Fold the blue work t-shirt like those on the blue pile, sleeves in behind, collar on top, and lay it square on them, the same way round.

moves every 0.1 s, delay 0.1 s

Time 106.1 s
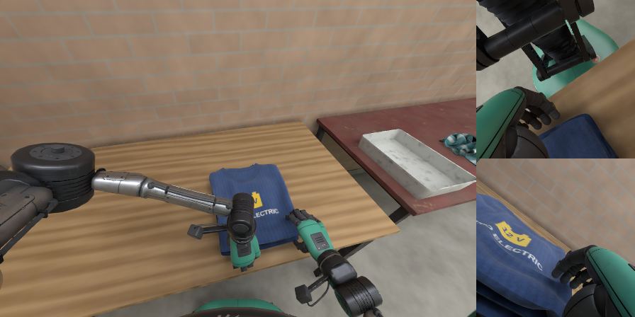C544 R541634312487586550478449583060t515509624i521584625m504584625r487584622l472586609e579584191 L494634299487586550478448583060t514491624i521416625m504415625r488415622l472413609e421553300 E500542

R500499498497500500500 L500499498497499499500
R501498498497500500500 L501499498497500499500
R501498498497500499500 L501499498497500499500
R500499498497500499500 L500499498497500500500
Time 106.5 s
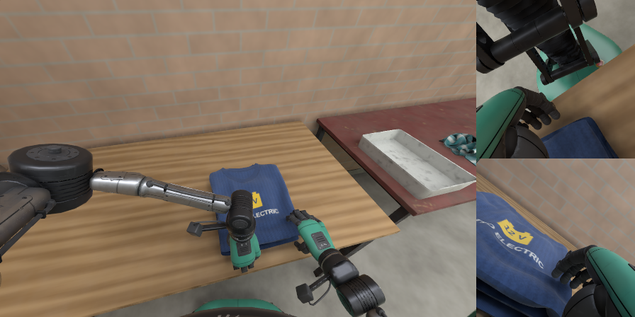C544 R542634311488588546478453585060t515509624i521584625m504584625r487584622l472586609e580584191 L494634298488588546477453585060t514491624i521416625m504415625r488415622l472413609e420553300 E500542

R500499498497500499500 L500499498497500500500
R500499498 L500498498497500499500
R500499499499500500500 L500499499
R500499499499500500500
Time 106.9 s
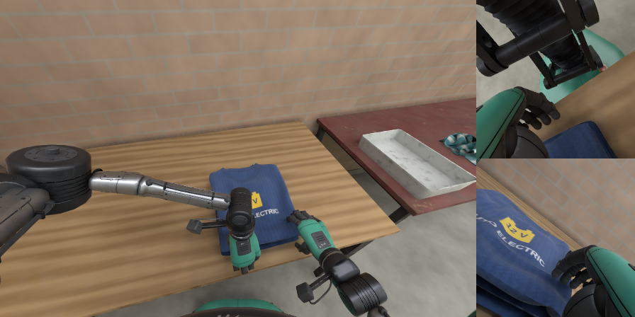C544 R542634310488590543477456587060t515509624i521584625m504584625r487584622l472586609e581584191 L494633298489590543477456587060t514491624i521416625m504415625r488415622l472413609e419554299 E500542

hold
hold
R500491501499499499500t500498500i500502500m500502500r500503500l500503500 L500491500499500500500t501502500i500497500m500498500r500497500l500497500
R499482502498499499500t500493500i500508500m500508500r500508500l501505499 L500482501497500500500t501508500i500492500m500492500r500492500l500493498e497489503
